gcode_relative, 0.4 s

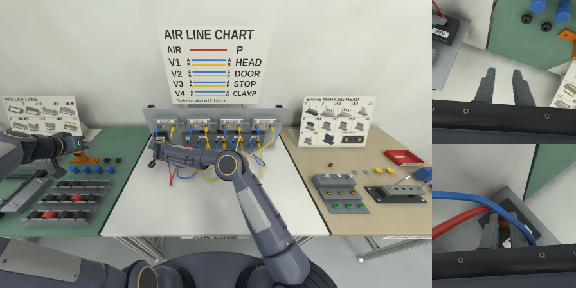R 647 304 76, 74 38 -55, 1 82 57, 14. L 487 505 228, 75 -1 -66, -16 97 -19, 25. Base. Camera 55 1 626, 74 -1 -67, -1 -100 0

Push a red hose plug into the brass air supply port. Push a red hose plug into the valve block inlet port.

T1 G91 G1 X1.5 Y-0.5 Z-0.3 A-0.2 B0.1 C0.0 S0.0
T2 G91 G1 X0.4 Y0.3 Z-0.4
M100 (base) -0.6 -0.3 0.0
